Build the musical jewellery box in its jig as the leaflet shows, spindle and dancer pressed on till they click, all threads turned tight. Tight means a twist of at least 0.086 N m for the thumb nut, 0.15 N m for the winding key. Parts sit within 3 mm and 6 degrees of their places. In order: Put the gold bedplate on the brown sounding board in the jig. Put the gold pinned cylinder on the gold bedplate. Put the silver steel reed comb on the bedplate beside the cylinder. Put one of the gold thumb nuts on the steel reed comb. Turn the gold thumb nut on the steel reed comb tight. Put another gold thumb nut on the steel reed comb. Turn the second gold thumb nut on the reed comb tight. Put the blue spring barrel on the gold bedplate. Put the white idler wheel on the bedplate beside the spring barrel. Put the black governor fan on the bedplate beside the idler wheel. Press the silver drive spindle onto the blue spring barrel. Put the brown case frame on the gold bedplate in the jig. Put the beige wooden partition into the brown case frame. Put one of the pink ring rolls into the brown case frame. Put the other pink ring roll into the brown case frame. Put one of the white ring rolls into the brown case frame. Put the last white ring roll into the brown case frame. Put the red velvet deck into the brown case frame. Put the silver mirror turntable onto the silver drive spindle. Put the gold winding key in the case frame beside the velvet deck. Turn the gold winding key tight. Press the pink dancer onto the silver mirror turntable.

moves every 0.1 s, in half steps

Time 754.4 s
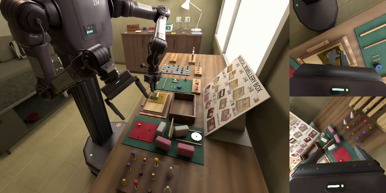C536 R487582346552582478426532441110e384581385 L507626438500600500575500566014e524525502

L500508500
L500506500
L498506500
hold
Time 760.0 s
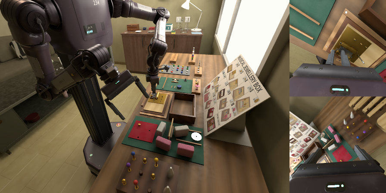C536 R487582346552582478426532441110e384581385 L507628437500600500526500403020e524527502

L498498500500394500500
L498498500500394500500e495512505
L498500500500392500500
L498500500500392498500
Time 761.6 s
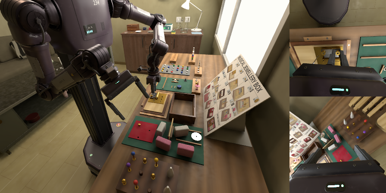C536 R487582346552582478426532441110e384581385 L508628437500600500543500590014e519536506

L498500500500508500494
L498500500500546500500
L498500500500586500500
L498500500500604500500e509486493
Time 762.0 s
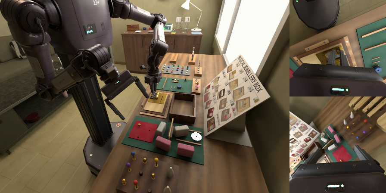C536 R487582346552582478426532441110e384581385 L507628437500600500571500571014e519535506

L498500502500608500500
L498498502500608500500
L498498502502608500500
L498498502502608500500e509486489
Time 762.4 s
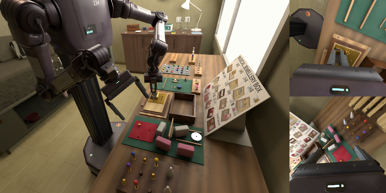C536 R487582345552583478426532441110e384581385 L507628437500600500599500485014e521533505

L498498502500606500500
L498498502500606500500
L500498502500608500500e509484489
L500498502502608500500
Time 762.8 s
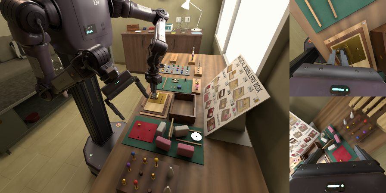C536 R487583345552583478426532441110e384581385 L507628437500600500557500418014e523529504

L500498502502606498500
L500498500500606498500
L500498500500608500500e509482489
L500498500500608500500
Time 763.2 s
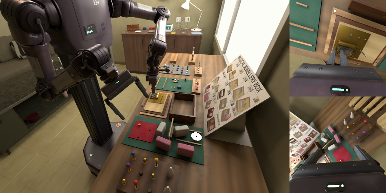C536 R487582346552582478426532441110e384581385 L507628438500600500478500402014e524526502

L500498500500608500500
L500498500500608500500
L500498500500608498500e508480487
L500498500500606498500
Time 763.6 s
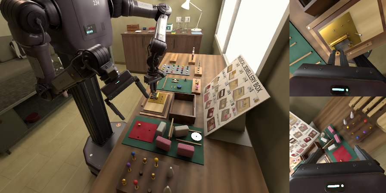C536 R487583346552583478426532441110e384581385 L507628438500600500414500449014e526523499

L500498500500606500500
L500498500500608500500
L500498500500608500500e508476485
L498498500500606500500
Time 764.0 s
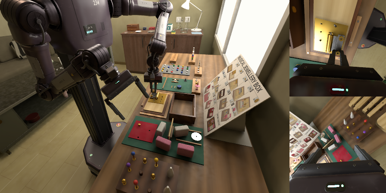C536 R487582346552582478426532441110e384581385 L507628438500600500404500529014e527518497

L498498498500608500500
L498498498500608500500
L498498500500606500500
L498498500500606500500
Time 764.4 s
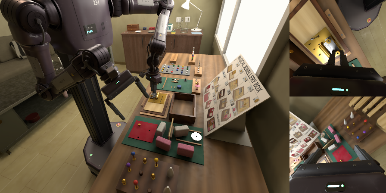C536 R487582346552582478426532441110e384581385 L507628438500600500456500590014e528514494

L498498500500600500510e505474475
L498498500500562498506
L498498500500522498500
hold
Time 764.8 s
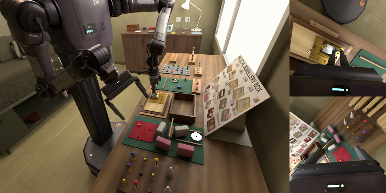C536 R487582345552582478426532441110e384580385 L507628437500600500493500600014e529511490

hold
hold
hold
hold
L498498500500454500500
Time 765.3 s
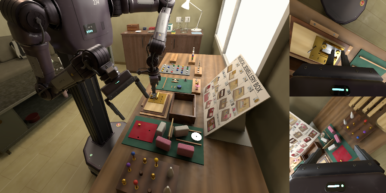C536 R487582345552582478426532441110e384580385 L507628437500600500488500599020e529511490

L498498500500408500500
L498500502500394500500
L498500500500392500500
L498500500500392500500
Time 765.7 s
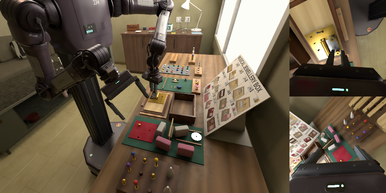C536 R487582346552582478426532441110e384580385 L507628438500600500426500567020e528516494

L498498500500394500500
L498498500500394500500e495516511
L498500500500392498500
L500500500500392498500
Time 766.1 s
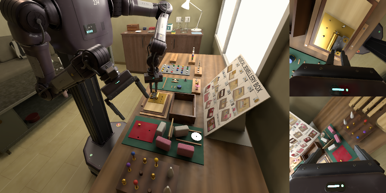C536 R487582346552583479426532441110e384580385 L507628438500600500402500482020e527520498

L498500500500392500500
L498498500500394500500e495516507
L498498500500394498500
L498498500500394498500
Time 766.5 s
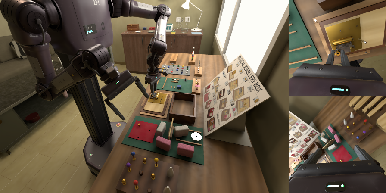C536 R487582346552583479426532441110e384581385 L508628438500600500447501416020e525524500

L496500499498392500500
L498500500498392500500e495510505
L498498500500392500500
L498498500500392500500
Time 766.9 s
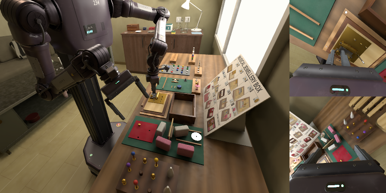C536 R487582346552582478426532441110e384581385 L507628437500600500526500403020e524527502

L498500500500394500500
L498500500500394500500
L498498500500392500500
L498498500500392500500e496508502
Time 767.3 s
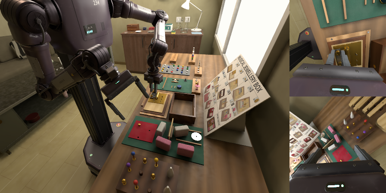C536 R487582346552582478426532441110e384581385 L507628438500600500588500453020e522531504

L498498500500392500500
L498500498500392500500
L498500500500394500500
L498498500500394500500
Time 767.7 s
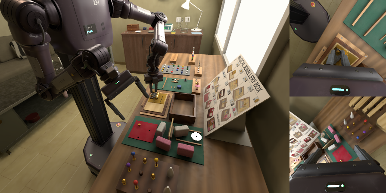C536 R487582346552583478426532441110e384581385 L507628438500600500595500533020e520534506

L498498500500392500500e496508501
L498500500500392500500
L500500498500400500492
L498500500500438500500
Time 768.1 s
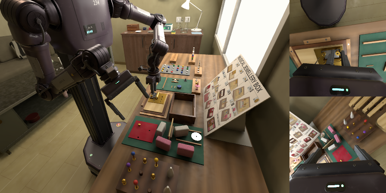C536 R487582346552583478426532441110e384581385 L507629438500600500551500586020e519536507

L498498500
L498498500500498500493
hold
hold
L498498500500508498494
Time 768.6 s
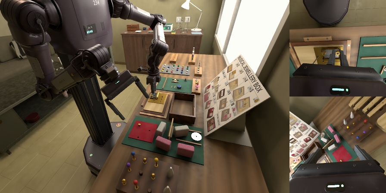C536 R487582346552582478426532441110e384581385 L507629437500600500544500590013e519536507

L498498500500546498500
L498498500502586500500
L498498500502604500500e511486491
L498498500500608500500
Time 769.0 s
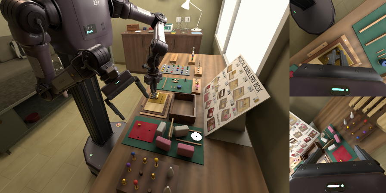C536 R487582346552583478426532441110e384581385 L507629437500600500584500555013e520535506

L498498500500608500500
L498498500500606500500
L498498500500606500500e509484491
L498498500500608500500
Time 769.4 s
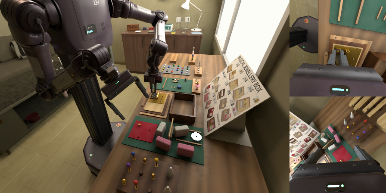C536 R487582346552582478426532441110e384581385 L507629437500600500594500466013e521532505

L498498500500608500500
L498498500500608498500
L498498500500608498500e509482489
L498498500502608500500
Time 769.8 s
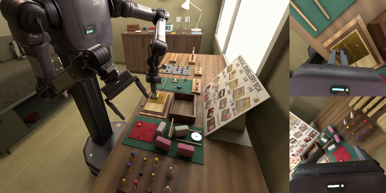C536 R487582346552582478426532441110e384581385 L507629437500600500539500408013e523529503

L500498500502606500500
L500498500500606500500
L500498500500608500500
L500498500500608500500e511478489
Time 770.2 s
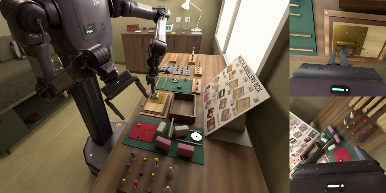C536 R487582346552582478426532441110e384580385 L507629437500600500459500409013e524526501

L500496500500608500500
L498496500500608500500
L498496500500606498500
L498496500500606500500
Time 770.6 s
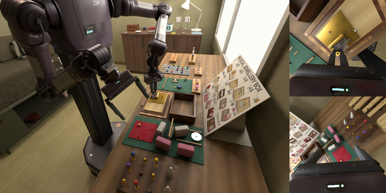C536 R487582345552583478426532441110e384581385 L507629438500600500409500458013e526522499

L498496500500608500500
L498496500500608500500e508476485
L498496500500608500500
L498496500500608500500
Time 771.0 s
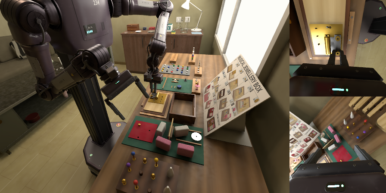C536 R487582345552582478426532441110e384581385 L507629437500600500412500548013e527518496

L498496500500606500500
L498496500500606500500
L498496500500608500500e507472479
L498496500500600500510
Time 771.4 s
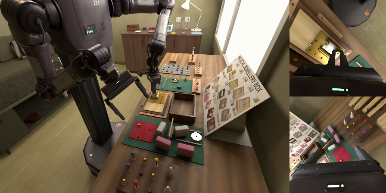C536 R487583346552583478426531441110e384581385 L507629437500600500465500594013e529513492

L498496500502562500507
hold
hold
L498496500500500498500
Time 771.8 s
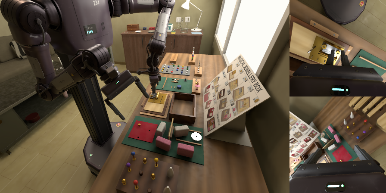C536 R487582346552582478426532441110e384581384 L507628437500600500492500600020e529511490

hold
hold
hold
L498500500500454500500
L498500500500408500500
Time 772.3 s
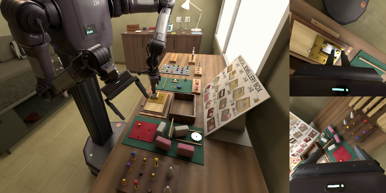C536 R487582345552583478426532441110e384581385 L507628437501600500488500599020e529512491

L498500500498394500500
L498498500498394500500
L498498502500392500500
L498500500500392500500e495516511
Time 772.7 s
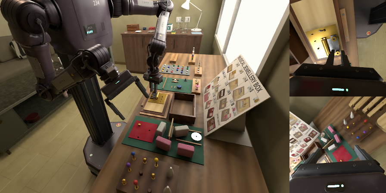C536 R487582346552582478426532441110e384581385 L507628437500600500420500559020e528517496

L498500500500394500500
L500498498500392498500
L498498500500392498500
L498498500500394500500
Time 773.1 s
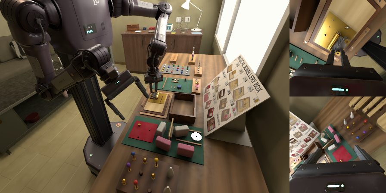C536 R487582345552582478426532441110e384580385 L507628437500600500404500471020e526521499

L498500500500394500500e497512508
L498500500500392500500
L498498500500392500500
L498498500500394498500
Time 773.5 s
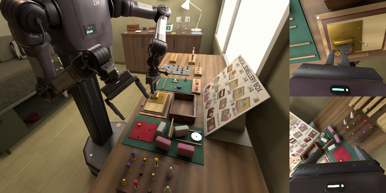C536 R487582346552583479426532441110e384581385 L507629438500600500447500415020e525525501

L498500500500394498500
L498500500500392500500e495514505
L498498500500392500500
L498498498500392500500
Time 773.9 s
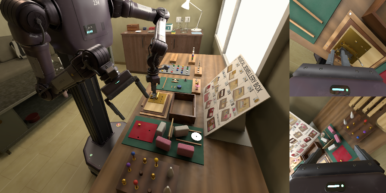C536 R487582346552582478426532441110e384581385 L508629438500600500526500403020e523528503

L498500498500394500500
L498500500500394500500e495510505
L498498500500392498500
L498498500500392498500
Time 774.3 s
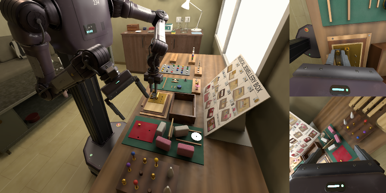C536 R487582346552582478426532441110e384580385 L507628437500600500593500463020e522531504

L498500502500394500500
L500498500500392500500e495512507
L498498500500392500500
L498500500500394500500
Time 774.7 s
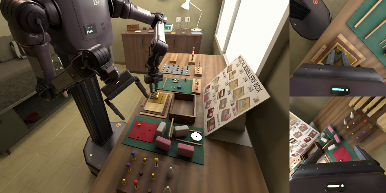C536 R487583346552583478426532441110e384581385 L508628437500600500594500533020e520535506

L498500500500394500500e496508502
L498498500500400500492
L498498498500438498500
L498500500500478498500
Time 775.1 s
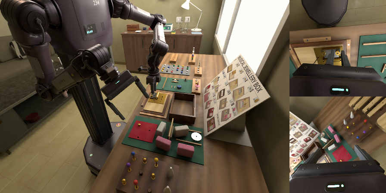C536 R487582346552583478426532441110e384581385 L507629438500600500544500590020e519537506

hold
L498498500
L498498500500502500494
hold
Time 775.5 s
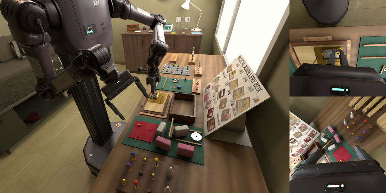C536 R487582345552583478426532441110e384581385 L507629437501600500543500590014e519537507

L498498500500500500494
L498498500500506500500
L498498500500546500500
L498498500500586500500
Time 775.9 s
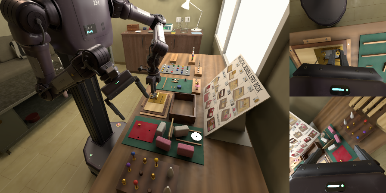C536 R487582346552582478426532441110e384581385 L507629437500600500556500583014e519536506

L498498500500604500500e509484493
L498498500500608500500
L498498500502608500500
L498498502502606500500
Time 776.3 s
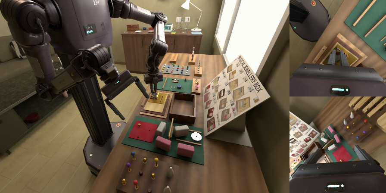C536 R487582346552582478426532441110e384581385 L507629437500600500599500516014e521534505

L498498502500606500500
L498498502500608500500e509482493
L498498502500608500500
L498498500500608500500
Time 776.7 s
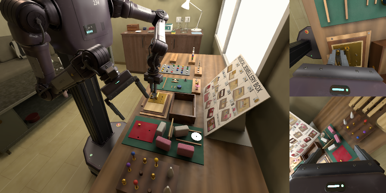C536 R487582345552582478426532441110e384581385 L507629437500600500585500447014e522530504

L498498500502608498500
L500498500500608498500e509484489
L500498500500606500500
L500498500500606500500
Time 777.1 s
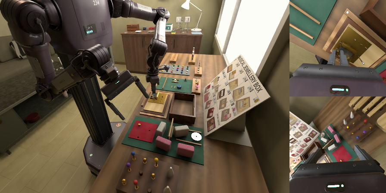C536 R487582346552583479426532441110e384581385 L507629437500600500509500400014e524527502

L498498500500608500500
L498498500500608500500e508480487
L498498500500608500500
L498498500500608500500
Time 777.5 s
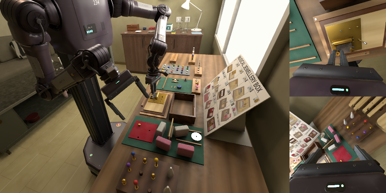C536 R487582346552582478426532441110e384580385 L507629437500600500441500419013e525524500

L498498500500606500500
L498498500500606500500
L498498500500608500500e508480485
L498498500500608500500
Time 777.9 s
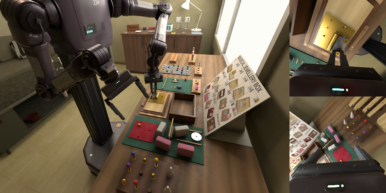C536 R487582346552583478426532441110e384581385 L507629437500600500401500488013e527520497

L498498500500606500500
L498498500500608498500
L498498500500608498500e508476481
L498498500500606500500
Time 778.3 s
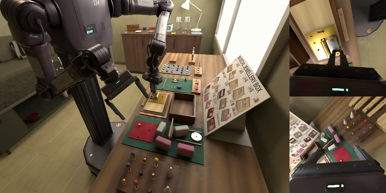C536 R487582346552583478426532441110e384581385 L507629437500600500431501572013e528516494

L500496500502606500500
L500496500502600500510
L500496500500562500507
L500496500500522500500
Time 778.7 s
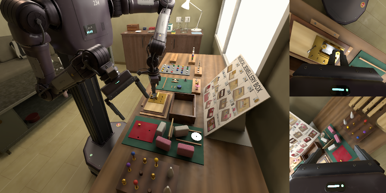C536 R487582345552583478426532441110e384581384 L507629437500600500488500599013e529512491

hold
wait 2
L496500501
hold
hold
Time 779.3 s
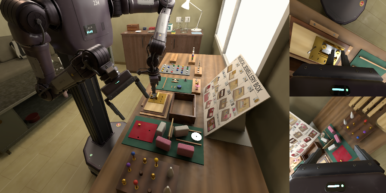C536 R487582345552582478426532441110e384581385 L507629437500600500492500600020e529512491

hold
L498498500500456500500
L498498500500412498500
L498500502500398498500e496520515
